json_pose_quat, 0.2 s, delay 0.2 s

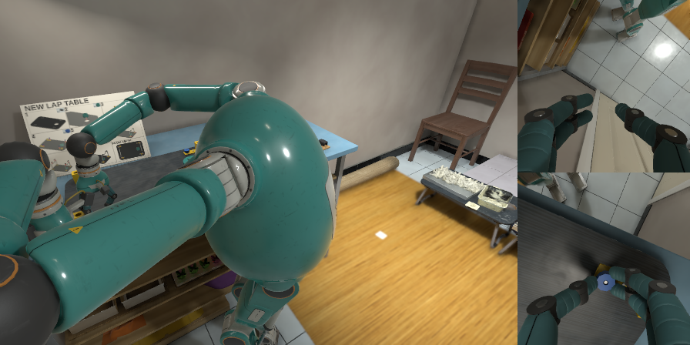R 488 31 887, 5 5 -100, 42 90 7, 13, tips 0 -15 144, 12 14 146, -12 15 146. L 307 316 1016, 0 -1 -100, -94 34 -1, 27, tips 0 23 145, 12 -21 147, -12 -21 147. Base. Camera -116 626 1466, 13 -83 -54, -99 -15 -1
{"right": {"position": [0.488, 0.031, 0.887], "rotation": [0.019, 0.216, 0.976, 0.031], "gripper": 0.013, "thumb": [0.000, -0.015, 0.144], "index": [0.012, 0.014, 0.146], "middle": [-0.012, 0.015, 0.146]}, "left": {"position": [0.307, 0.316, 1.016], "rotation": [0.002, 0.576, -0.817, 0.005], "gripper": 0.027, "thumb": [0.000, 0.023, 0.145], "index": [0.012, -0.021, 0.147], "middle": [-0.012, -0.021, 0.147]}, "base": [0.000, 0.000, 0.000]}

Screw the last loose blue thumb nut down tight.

{"right": {"position": [0.488, 0.030, 0.888], "rotation": [0.006, 0.570, 0.820, 0.039], "gripper": 0.000, "thumb": [0.000, -0.004, 0.140], "index": [0.012, 0.003, 0.141], "middle": [-0.012, 0.003, 0.142]}, "left": {"position": [0.307, 0.315, 1.016]}}
